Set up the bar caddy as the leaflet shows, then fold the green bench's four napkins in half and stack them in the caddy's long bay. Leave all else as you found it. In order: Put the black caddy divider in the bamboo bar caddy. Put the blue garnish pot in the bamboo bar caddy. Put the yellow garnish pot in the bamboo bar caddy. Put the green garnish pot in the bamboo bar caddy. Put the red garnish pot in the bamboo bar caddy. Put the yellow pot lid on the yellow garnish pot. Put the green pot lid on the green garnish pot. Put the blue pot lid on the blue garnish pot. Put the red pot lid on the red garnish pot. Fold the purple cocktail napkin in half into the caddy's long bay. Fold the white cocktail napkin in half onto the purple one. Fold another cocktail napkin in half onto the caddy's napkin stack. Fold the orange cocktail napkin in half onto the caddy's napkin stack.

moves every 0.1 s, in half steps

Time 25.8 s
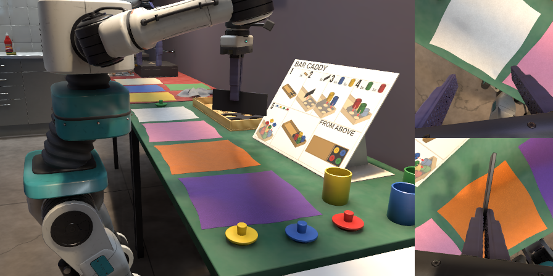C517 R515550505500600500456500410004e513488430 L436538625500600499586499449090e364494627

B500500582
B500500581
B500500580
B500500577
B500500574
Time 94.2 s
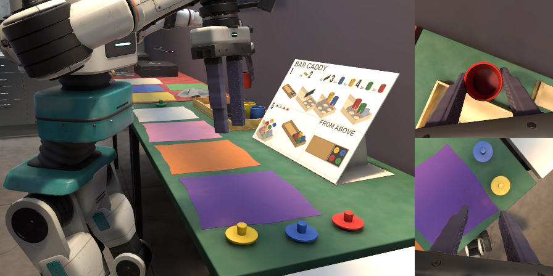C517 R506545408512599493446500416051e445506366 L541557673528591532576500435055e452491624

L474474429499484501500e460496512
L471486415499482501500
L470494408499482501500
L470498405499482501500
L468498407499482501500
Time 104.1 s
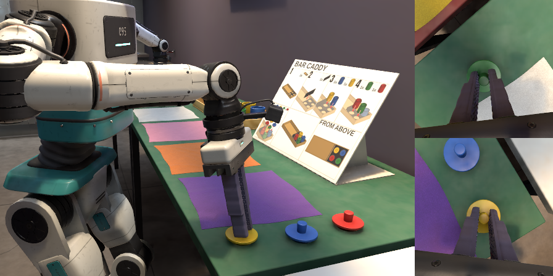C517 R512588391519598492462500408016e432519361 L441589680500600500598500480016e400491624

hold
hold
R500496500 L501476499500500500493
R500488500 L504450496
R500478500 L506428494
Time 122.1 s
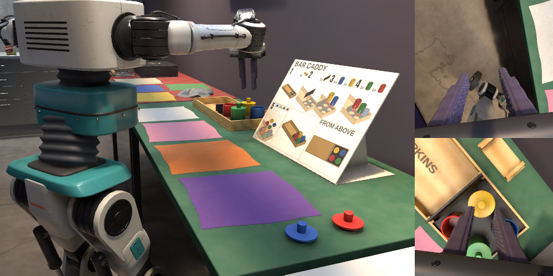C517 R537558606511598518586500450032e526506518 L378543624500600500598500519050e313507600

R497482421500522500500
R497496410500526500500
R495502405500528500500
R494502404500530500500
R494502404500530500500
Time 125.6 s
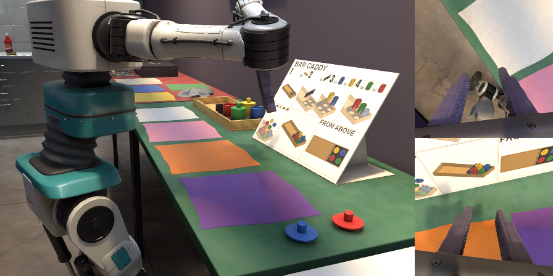C517 R539555495526597500501500400039e521508422 L418543626500600500599500488050e349507623

R505506455500512500500
R508510435500518500500
R511512421500522500500
R511512412500526500500
R511512407500526500500
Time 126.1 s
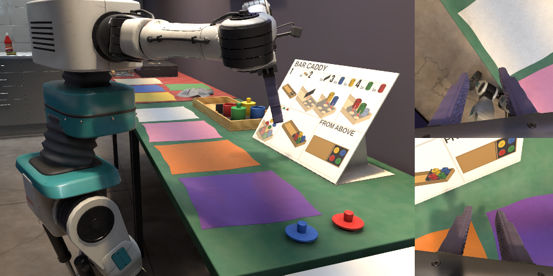C517 R541558477525597496484500401039e511507407 L418543626500600500599500488050e349507623

R511514407500526500500
R511514407500526500500
R511514407499526501500
R511514407497526500500
R511514407499526499500e440490466
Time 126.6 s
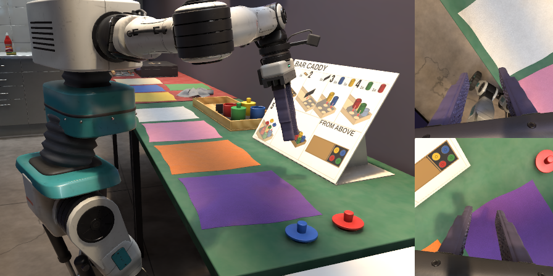C517 R544562448523597489458500409039e493503392 L418543626500600500599500488050e349507623

R509512408500526500500e439494468
R504512408500526500500e440494472
R497514410499526499500e443492478
R491514410499524499500e438490478
R485514410500522500500e435492481
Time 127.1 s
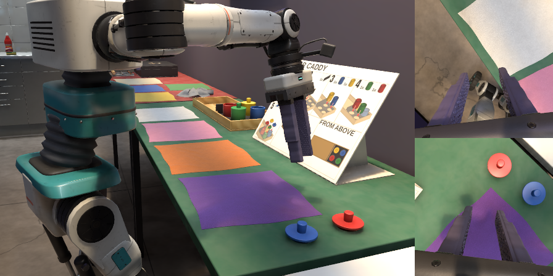C517 R544566423520597484437500422039e476501384 L418543626500600500599500488050e349507623

R478514411500522500500e436492485
R471514412500522500500e438492489
R470514411500520500500e438492492
R471516415499518501500e442494493
R480524435497514500500e463498497
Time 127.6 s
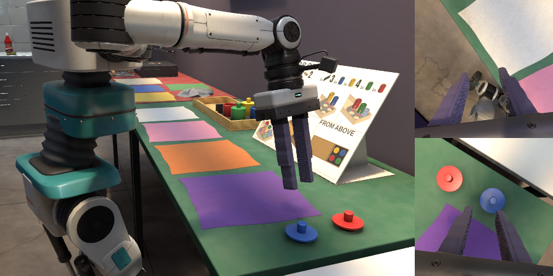C517 R537571399517597481424500435039e459499381 L418543626500600500599500488050e349507623

R491532458499510499500e482504499
R500534477500504500500e496508499
R503530489
R503518497
hold
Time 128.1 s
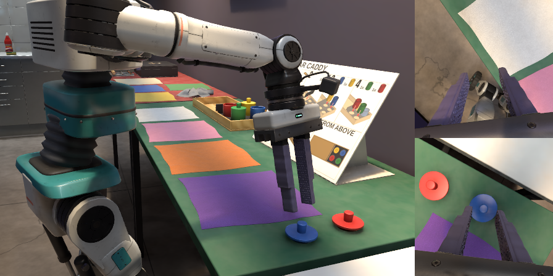C517 R537578395516597480422500437039e457500381 L418543626500600500599500488050e349507623

hold
hold
R501508499
R503516497
R506526494
R507532493
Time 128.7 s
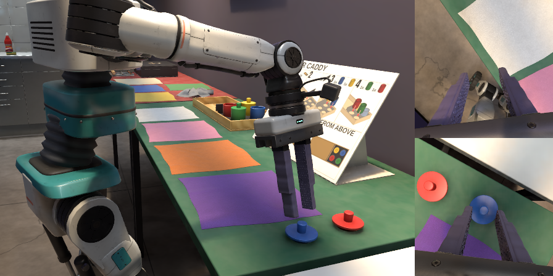C517 R537581394516597480422500437039e458500381 L418543626500600500599500488050e349507623

R507534493
R506532494
R504524496
R503514497
hold
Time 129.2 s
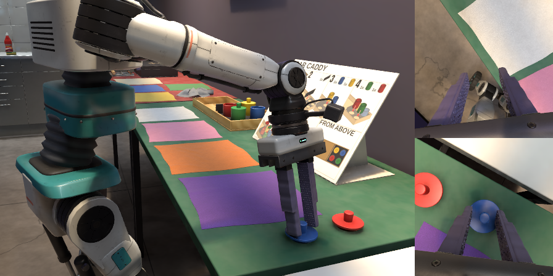C517 R539588393516597480422500437039e460501381 L418543626500600500599500488050e349507623

hold
hold
R499502499500502500492
hold
R500502500500500500500
R501502501500498500492
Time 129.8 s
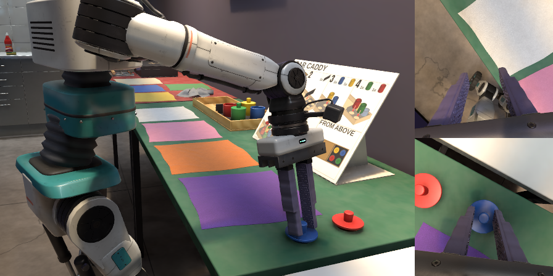C517 R538588392516597480422500438031e460501381 L418543626500600500599500488050e349507623

hold
R500502500500500500492
hold
R500502500500500500493
Re496506499
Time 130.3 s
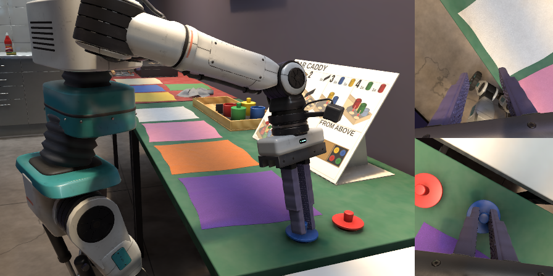C517 R539588392516597480422500438017e460501381 L418543626500600500599500488050e349507623

R500502500500500500493
hold
hold
R500478503
R500454506
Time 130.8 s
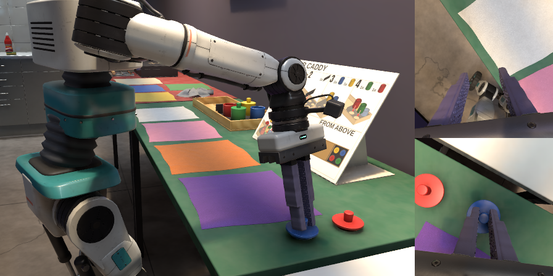C517 R539586393516597480422500438016e460501381 L418543626500600500599500488050e349508623

R500432511e492494500
R504422518e497494500
R509428534500492500500e510498501
R510440552500484500500
R516454572500476500500
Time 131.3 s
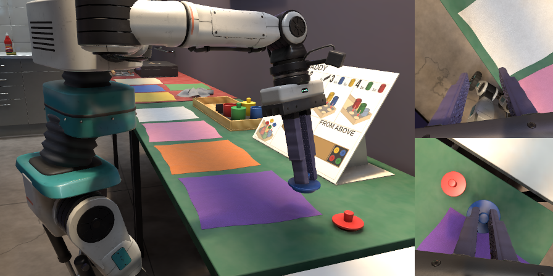C517 R540566402518596481427500431016e460500381 L418543626500600500599500488050e349507623

R522468586500472500500
R523476593500470500500
R523478596500468500500e561508512
R523476596501466501500e564512515
R523476596501468501500e568512519
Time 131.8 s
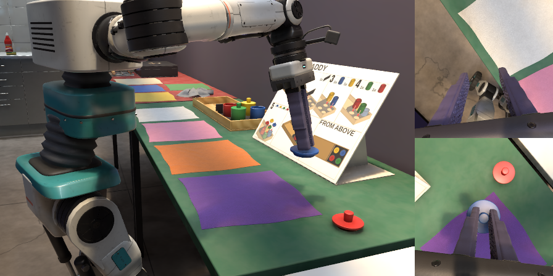C517 R547559428523597487451500413016e476501384 L418543626500600500599500488050e349508623

R520478596500468500500e572512526
R520478596500468500500e574514531
R515478596501468499500
R509480596501470499500
R502484598500470500500
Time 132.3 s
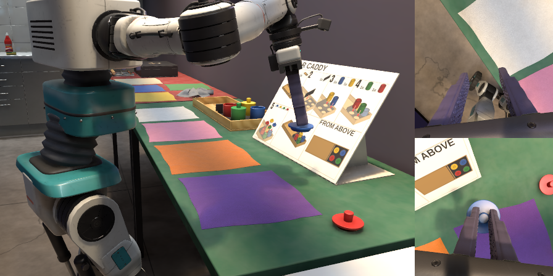C517 R550553455526596494479500402016e496504393 L418543626500600500599500488050e349507623

R495488596500472500500
R486490596500474500500
R481492596500474500500
R477494598501474501500
R474494598503474500500
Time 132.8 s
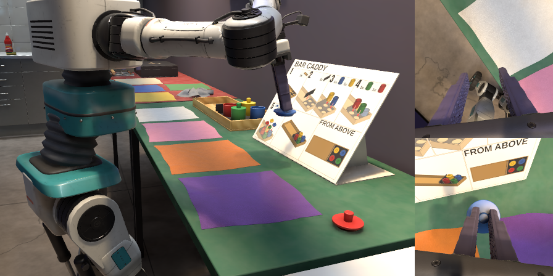C517 R546551482526597501504500400016e513506409 L418543626500600500599500488050e349507623

R474494598501474499500
R474494598500474500500
R474494598501474501500
R475494596501474501500
R475494596500474500500
